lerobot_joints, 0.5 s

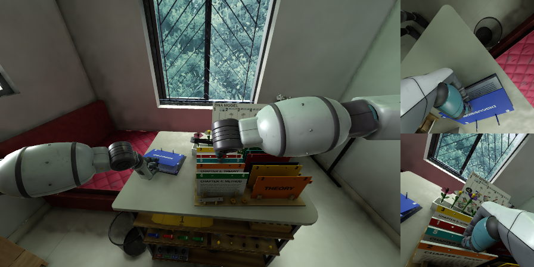R joints 134 40 -109 124 49 -85 107, 695 -93 159, 10 -2 -99, 95 -29 11, 0, tips 21 48 154, 25 68 156, 9 54 93. L joints 112 61 -99 115 -121 47 55, 773 234 59, 90 -28 -34, 37 9 92, 0, tips 22 -48 153, 25 -69 155, 9 -56 79. Torso joints 380. Base. Head 0 32. Camera 243 0 572, 85 0 -53, 0 -100 0
{"right_j1.pos": 133.7, "right_j2.pos": 40.2, "right_j3.pos": -108.9, "right_j4.pos": 124.4, "right_j5.pos": 49.3, "right_j6.pos": -85.5, "right_j7.pos": 106.6, "right_grip.pos": 0, "right_thumb_x.pos": 21.4, "right_thumb_y.pos": 47.5, "right_thumb_z.pos": 154.0, "right_index_x.pos": 24.8, "right_index_y.pos": 68.4, "right_index_z.pos": 156.1, "right_middle_x.pos": 8.9, "right_middle_y.pos": 54.0, "right_middle_z.pos": 92.6, "left_j1.pos": 112.0, "left_j2.pos": 61.5, "left_j3.pos": -98.8, "left_j4.pos": 114.8, "left_j5.pos": -121.4, "left_j6.pos": 46.9, "left_j7.pos": 54.7, "left_grip.pos": 0, "left_thumb_x.pos": 21.9, "left_thumb_y.pos": -48.4, "left_thumb_z.pos": 153.2, "left_index_x.pos": 24.8, "left_index_y.pos": -68.6, "left_index_z.pos": 155.0, "left_middle_x.pos": 8.7, "left_middle_y.pos": -55.9, "left_middle_z.pos": 78.9, "t1.pos": 380.3, "forward.pos": 0.0, "left.pos": 0.0, "turn_left.pos": 0.0, "pan.pos": -0.1, "tilt.pos": 32.0}

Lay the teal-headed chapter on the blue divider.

{"right_j1.pos": 133.7, "right_j2.pos": 40.2, "right_j3.pos": -108.9, "right_j4.pos": 124.4, "right_j5.pos": 49.3, "right_j6.pos": -85.5, "right_j7.pos": 106.6, "right_grip.pos": 0, "right_thumb_x.pos": 23.4, "right_thumb_y.pos": 63.2, "right_thumb_z.pos": 147.8, "right_index_x.pos": 27.0, "right_index_y.pos": 52.1, "right_index_z.pos": 149.0, "right_middle_x.pos": 8.9, "right_middle_y.pos": 54.0, "right_middle_z.pos": 85.3, "left_j1.pos": 112.0, "left_j2.pos": 61.5, "left_j3.pos": -98.8, "left_j4.pos": 114.8, "left_j5.pos": -121.4, "left_j6.pos": 46.9, "left_j7.pos": 54.7, "left_grip.pos": 2, "left_thumb_x.pos": 21.9, "left_thumb_y.pos": -42.4, "left_thumb_z.pos": 153.2, "left_index_x.pos": 23.8, "left_index_y.pos": -74.6, "left_index_z.pos": 155.0, "left_middle_x.pos": 8.8, "left_middle_y.pos": -54.3, "left_middle_z.pos": 90.3, "t1.pos": 380.3, "forward.pos": 0.0, "left.pos": 0.0, "turn_left.pos": 0.0, "pan.pos": -0.1, "tilt.pos": 32.2}
